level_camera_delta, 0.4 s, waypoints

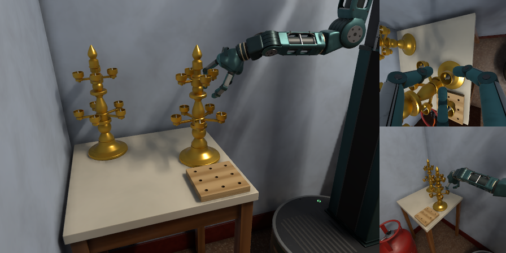R 72 310 1007, -52 85 9, 81 52 -26, 43, tips 0 -29 153, 26 15 152, -26 15 153. Base. Camera 1252, -1 41 91, 100 3 0

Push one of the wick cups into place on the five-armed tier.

R483514495490500504501t500501500i500500499m500500500 B500500500
